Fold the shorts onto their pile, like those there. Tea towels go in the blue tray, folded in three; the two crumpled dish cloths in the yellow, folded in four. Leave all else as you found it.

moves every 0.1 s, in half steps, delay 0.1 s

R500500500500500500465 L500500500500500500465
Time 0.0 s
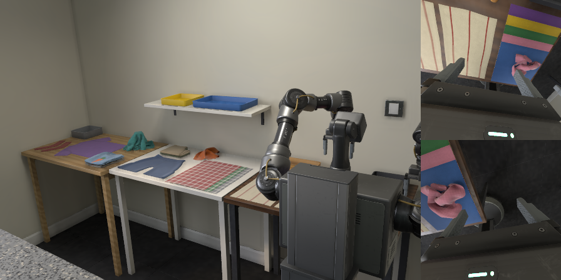C517 R708677601500600500580500441110e733603546 L645653672500600500581500441110e586581645

R500500500500498500500 L499500498500504500500
R498498501500492500500e495490498 L498500496500508500500
R496498502500488500500e490484498 L495500494500514500500
R495496503500486500500 L495502494500518500500
R493494504500484500500e489482501 L492502493500522500500
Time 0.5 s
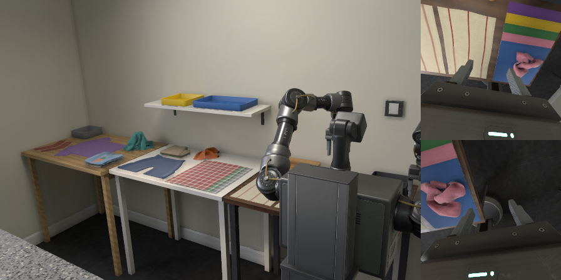C517 R708677601500600500584500445075e732601545 L644653671500600500576500436075e586581645

R493496504500482500500e487478500 L494504492500524500500
R495496503500480500500e484474499 L493504490500526500500
R495494503500478500500e483472497 L493504490500526500500
R494494505500476500500e479470497 L490502489500528500500
R494494505500474500500e479474499 L490502489500530500500
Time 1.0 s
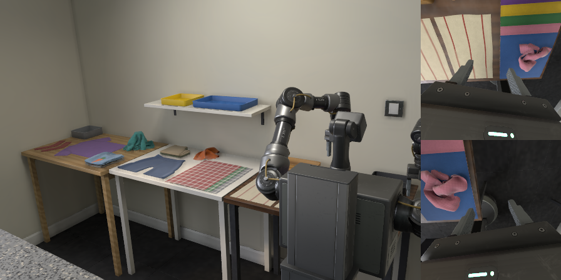C517 R706676602500600500592500460075e729596545 L642654669500600500561500421075e583579645

R491494505500474500500 L490504489500532500500
R492492506500474500500 L489504488500534500500
R492494506500472500500 L489504488500536500500
R492494506500470500500 L491504487500538500500
R491494505500470500500 L489504488500538500500
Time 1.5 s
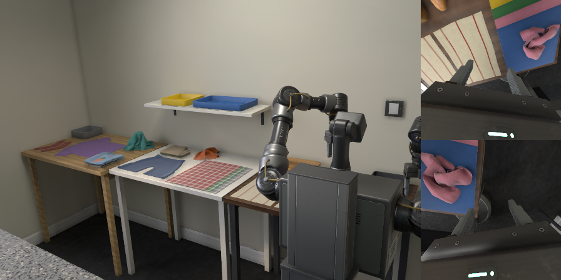C517 R704674603500600500598500482075e726592546 L640655666500600500536500407075e579578645

R492492506500470500500 L488504486500538500500
R492492506500468500500 L488504486500538500500e483500506
R490492507500468500500 L488506486500540500500e485502510
R490494507500468500500 L488506486498540501500
R490494507500468500500 L488506486498540501500
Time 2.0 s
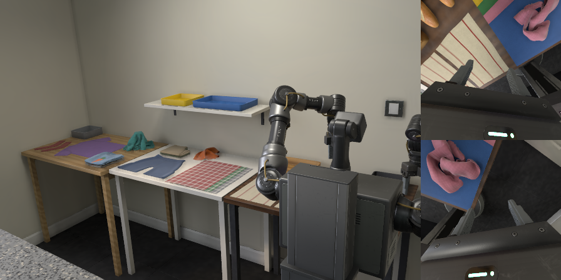C517 R702673605500600500600500509075e723590547 L637656662500600500503500400075e576577645

R491494505500468500500 L488504486500540500500
R491494505500468500500e487488502 L488504486500542500500
R492494506500468500500 L488504486500542500500
R490494507500466500500 L488504486500540500500
R490494507500468500500 L488506486500540500500
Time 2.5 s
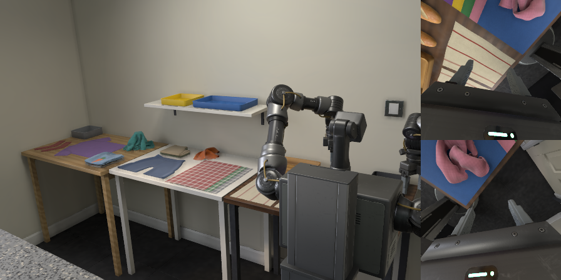C517 R700671606500600500593500536075e721588549 L634658659500600500468500405075e572576645

R490494507500468500500 L490506485500540500500
R492494506500470500500 L490506485500538500500e488504506
R492496506500468500500 L489504488500538500500e487506509
R492496506500470500500 L489504488500538500500
R490496507500472500475 L492504488500536500475
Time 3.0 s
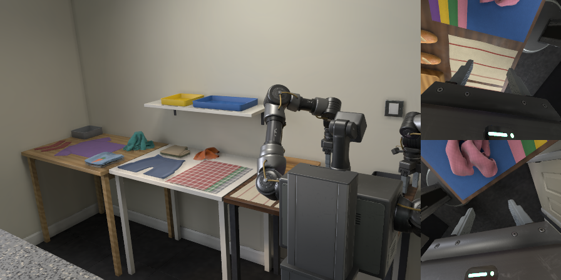C517 R698670608500600500580500560075e718586550 L632659656500600500439500421075e569576646

R491496505500472500500 L491504487500536500500
R491496505500472500500 L491504487500534500500
R492498506500470500500 L491506487500536500500
R490498507500470500500 L492506488500536500500
R492498506500470500500e489490501 L492506488500538500500
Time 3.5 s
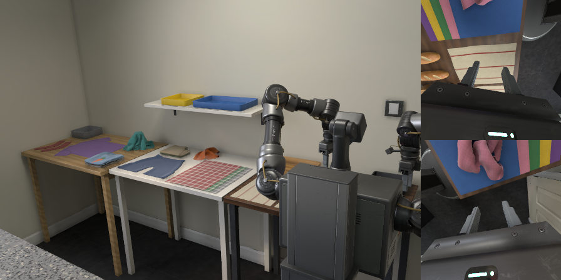C517 R696669610500600499563500578050e716585551 L630660652500600500418500443050e567576646

R492498506501470502500e487488502 L491504487500538500500
R489498505501468502500e487490502 L490504485500540500500
R489496505500468500500e489494505 L490504485500540500500
R490496507502466499500e489496505 L491506487500542500500
R491496509502466499500 L493506486498542501500
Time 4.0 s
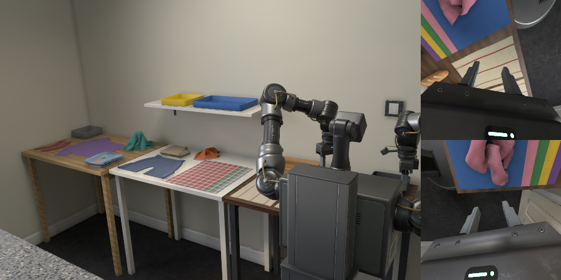C517 R693669611500600500540500592050e713583552 L627662649500600501404500474050e565575645

R490498507500466500500 L492508484498542501500e495494491
R490498507500468500500 L492506484500542500500e494492492
R490498507500468500500 L492506484500542500500e493492495
R488498508500466500500 L490506485500542500500e493500504
R488498508500466500500 L491506487500540500500e493510513
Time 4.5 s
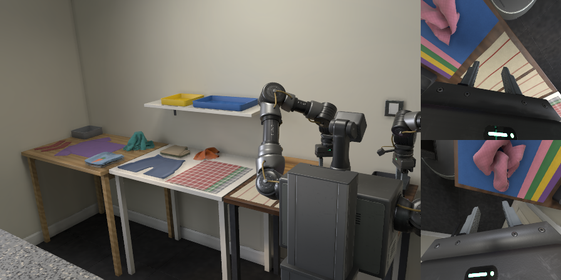C517 R691668613500600500512500599050e710582554 L626663645500600500400500510050e564573644

R490498507500468500500 L493506486500540500500e494512514
R489498505500470500500 L494506488500540500500
R489498505500470500500 L493506486500540500500
R491498505500470500500 L493506486500536500500
R492498506500470500500 L493504486500536500500
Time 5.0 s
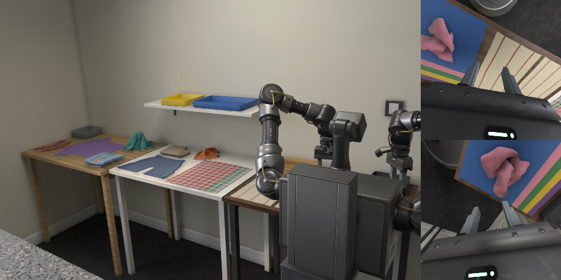C517 R688668615500600500485500599050e707581555 L624665642500600500410500543050e562575646

R492498506500472500500 L494504488500534500500
R492498506500474500500 L495504489500532500500
R492498506500476500500 L495504489500532500500
R494498505500476500500 L495504489500530500500
R494500505500478500500 L495504489500528500500
